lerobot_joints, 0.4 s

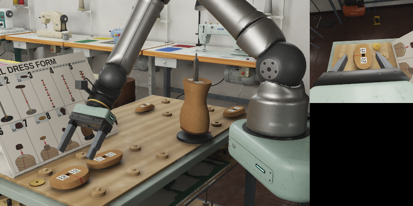R joints 59 46 34 120 64 23 42, 530 -113 89, 52 48 -71, 68 -74 -1, 87. Torso joints 570. Base. Camera 580 881 492, -24 -93 -27, -97 25 -1
{"j1.pos": 59.2, "j2.pos": 45.6, "j3.pos": 34.4, "j4.pos": 119.6, "j5.pos": 63.7, "j6.pos": 22.6, "j7.pos": 41.8, "grip.pos": 79, "t1.pos": 570.2, "forward.pos": 0.0, "left.pos": 0.0, "turn_left.pos": 0.0}

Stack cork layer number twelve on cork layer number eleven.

{"j1.pos": 60.1, "j2.pos": 47.2, "j3.pos": 36.3, "j4.pos": 119.8, "j5.pos": 66.1, "j6.pos": 20.0, "j7.pos": 39.0, "grip.pos": 79, "t1.pos": 570.3, "forward.pos": 0.0, "left.pos": 0.0, "turn_left.pos": 0.0}
